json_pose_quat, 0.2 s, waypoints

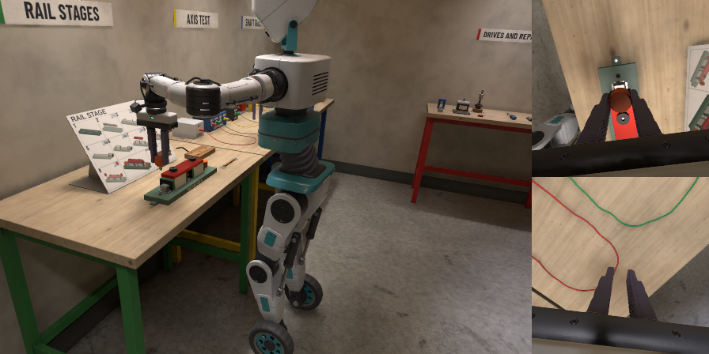R 404 -414 122, 0 0 -100, -77 -64 0, 22. L 336 425 144, 0 -1 -100, 100 10 0, 34. Base. Camera -499 1332 588, 40 -83 -38, -89 -45 5
{"right": {"position": [0.404, -0.414, 0.122], "rotation": [0.000, -0.904, 0.427, 0.001], "gripper": 0.022}, "left": {"position": [0.336, 0.425, 0.144], "rotation": [0.003, 0.672, 0.741, -0.003], "gripper": 0.034}, "base": [0.000, 0.000, 0.000]}

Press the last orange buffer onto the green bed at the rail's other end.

{"left": {"position": [0.330, 0.441, 0.122], "rotation": [0.000, 0.672, 0.740, 0.000], "gripper": 0.000}}
